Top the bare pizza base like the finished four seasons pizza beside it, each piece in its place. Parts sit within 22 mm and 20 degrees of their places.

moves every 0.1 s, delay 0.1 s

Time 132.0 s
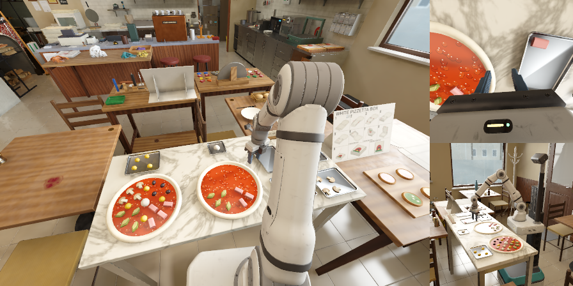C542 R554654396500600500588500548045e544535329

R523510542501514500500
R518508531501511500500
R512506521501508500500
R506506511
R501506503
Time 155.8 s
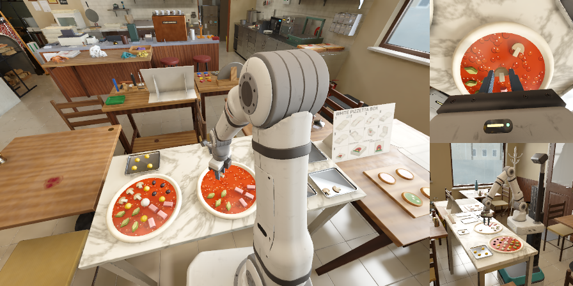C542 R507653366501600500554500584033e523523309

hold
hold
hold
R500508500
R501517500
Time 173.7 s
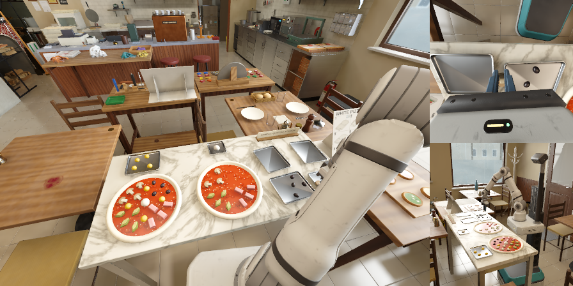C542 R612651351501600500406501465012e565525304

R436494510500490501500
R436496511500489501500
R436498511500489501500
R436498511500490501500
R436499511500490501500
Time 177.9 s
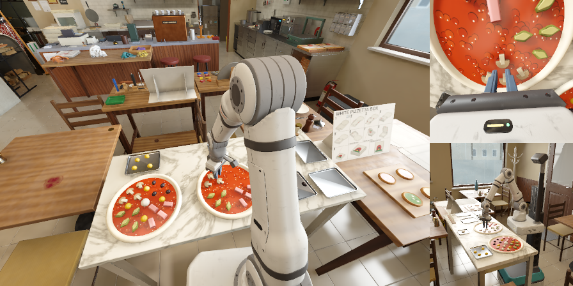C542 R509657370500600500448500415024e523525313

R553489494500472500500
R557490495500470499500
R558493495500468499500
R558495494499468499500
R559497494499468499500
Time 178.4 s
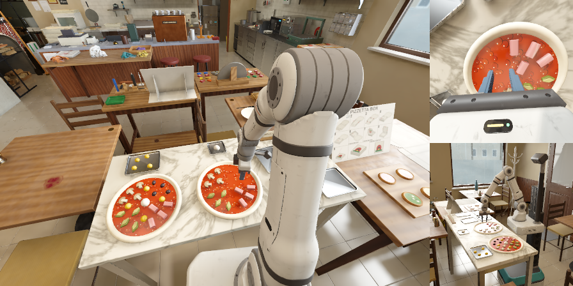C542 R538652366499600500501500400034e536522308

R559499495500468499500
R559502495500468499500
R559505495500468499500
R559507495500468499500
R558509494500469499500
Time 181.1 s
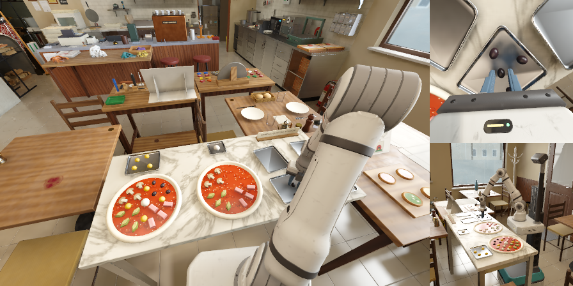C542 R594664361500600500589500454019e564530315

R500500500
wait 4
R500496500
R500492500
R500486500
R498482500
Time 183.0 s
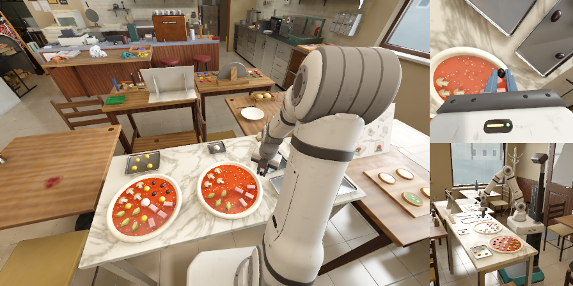C542 R548650367500600500586500449017e539521306

R445504507500502501500
R452504507
R464504505500501501500
R475504503
R487505502
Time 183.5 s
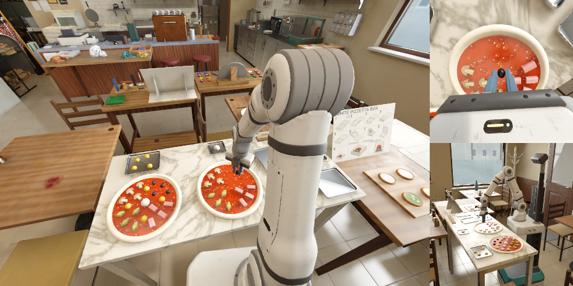C542 R525652370500600499585500447017e531523310

R496506501
R500504500501500500500
hold
R500500499500500500500
hold
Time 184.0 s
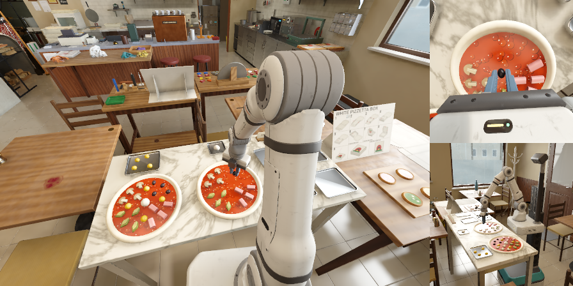C542 R524654370500600500585500447017e530523311

hold
hold
R500508500500501500500
R500517499
R500521499500501500500
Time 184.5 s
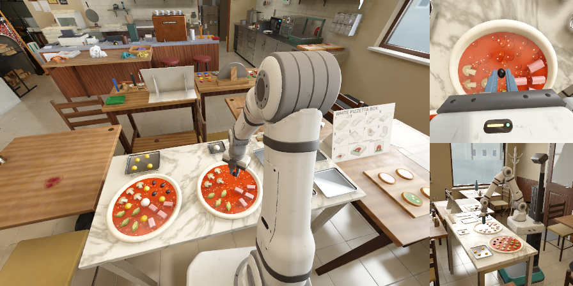C542 R524657370500600500584500446017e530525314

R499518499
R500513500
R500508500500500500506
hold
hold
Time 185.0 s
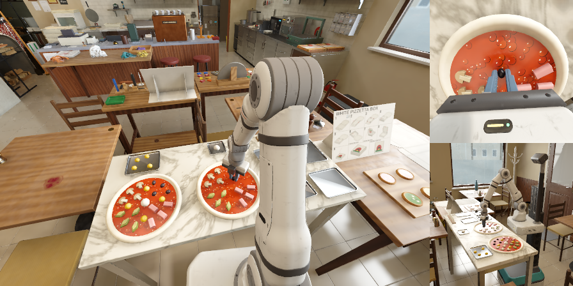C542 R524664370500600500584500446019e529528319

hold
hold
hold
R500492500
R502484500500501500500
R510484497500507500500
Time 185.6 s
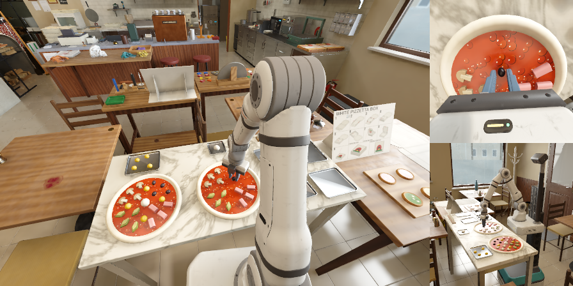C542 R524660370500600500584500445023e529526316

R521488493500514500505
R535490489500523500500
R545489486500529500500
R552489484500534500500
R556492483500536500500
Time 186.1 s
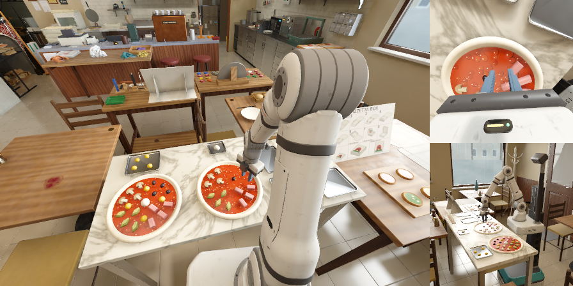C542 R544654363500600500551500414028e538522307

R558495482500537500500
R558499482500538499500
R558504482500538499500
R558507482500537499500
R554509484500534499500
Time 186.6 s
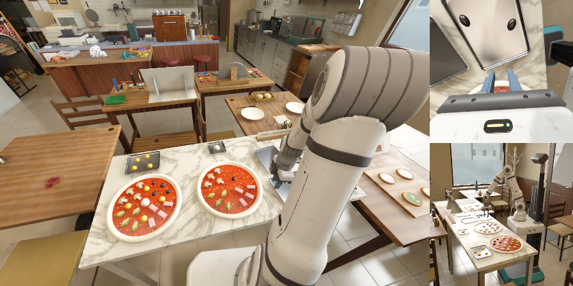C542 R575654353499600501484500401028e551521303

R547510486499530499500
R536509489499523500500
R525507493500516500500
R512506496500509499500
R503506499
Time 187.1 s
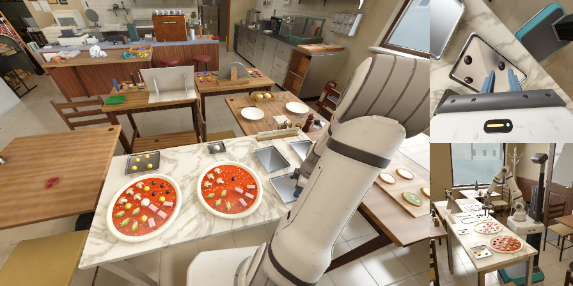C542 R592659348499600500448500415028e560524305

R500505500
hold
hold
hold
R500505501
R500511500
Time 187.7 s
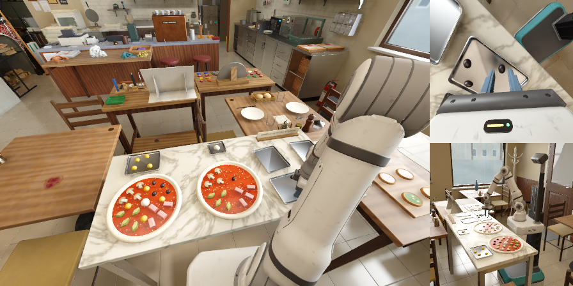C542 R592660348500600500448500415028e561525306

R500511500
R500507500
R500503500
hold
hold
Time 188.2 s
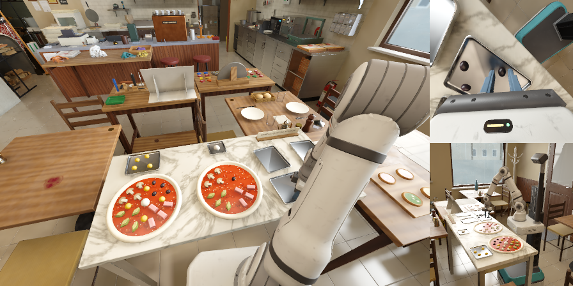C542 R592664348500600500448500415028e563527308

R500500500500500500488
hold
hold
hold
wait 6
R500496500
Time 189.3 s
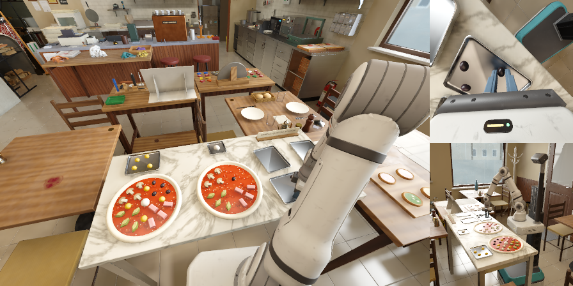C542 R592664348500600500448500415017e563527309

R500492500
R500486500
R498482500500499500500
R490480504500494500500
R479480509500488500500
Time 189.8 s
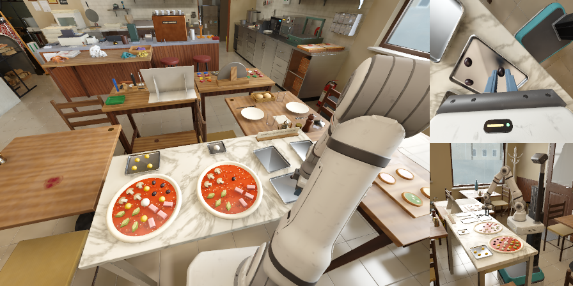C542 R590657349500600500451500413017e558523304

R467483514500481500500
R457487518500475500500
R449491522500470500500
R445494524500468501500
R444498525500468501500
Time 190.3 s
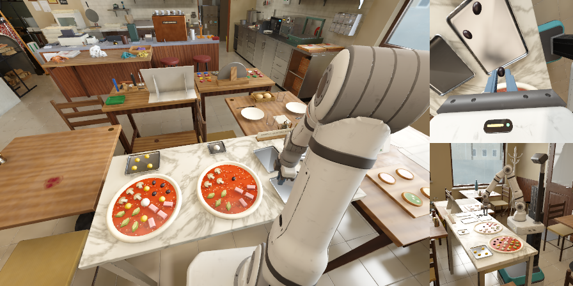C542 R567650359501600500497500400017e546520303

R444501524500468501500
R448503523500470501500
R454504520500474500500
R465504515500480500500
R476504511500486501500
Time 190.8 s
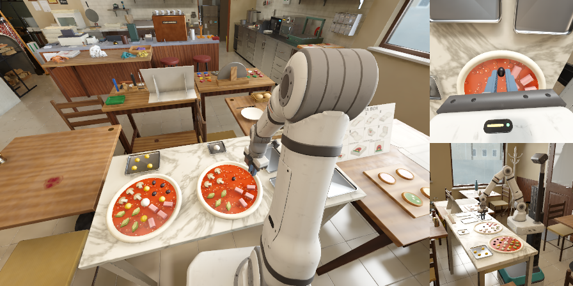C542 R541651370501600500546499411017e537523309

R488505505500492501500
R497506502
R500504500
hold
hold
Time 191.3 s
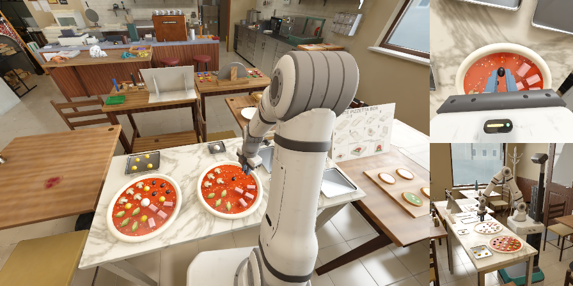C542 R538654372500600500552500415017e536524312

R500509500500499500500
R500518501500497500500
R500521501
R500518500
R500513500
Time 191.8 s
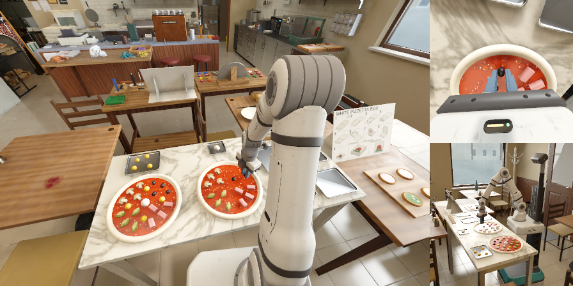C542 R538661372500600500554499416017e536527318

R500508500501500501506
hold
R501500499500500500500
hold
R500500500
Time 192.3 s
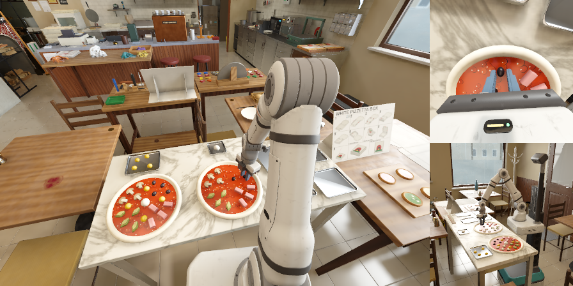C542 R538664372500600500555500416023e536528320

hold
hold
R500492500
R502484500
R510484498500501500500
R521488497500502500508
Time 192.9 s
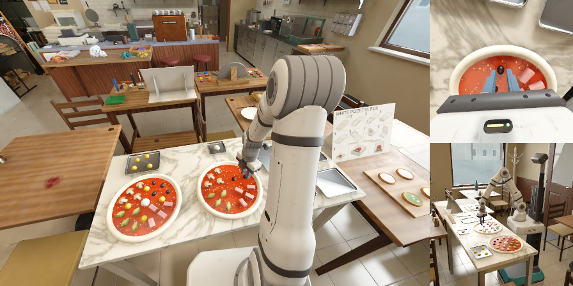C542 R540659372500600500554500416023e537526316

R534490495500503500500
R544489493500504500500
R552489492500505500500
R556492492500506499500
R558496491500506499500
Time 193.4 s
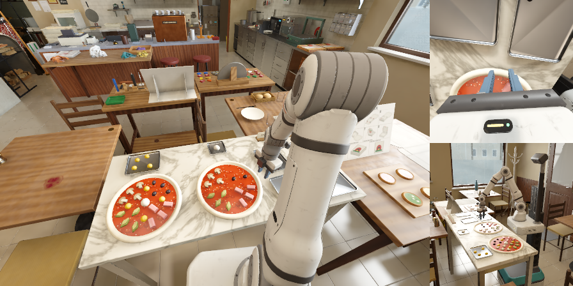C542 R564653368499600501547501412031e547524310

R558499491499505499500
R558504491499505499500
R558507492500505499500
R554509492500505500500
R547510493500505500500
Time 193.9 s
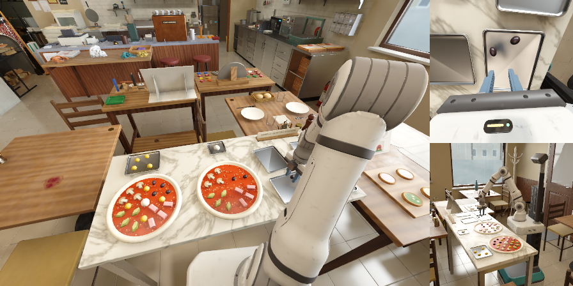C542 R595655363499600500538501408031e561527311

R535509495
R524506497500502499500
R512506498
R504507499
hold
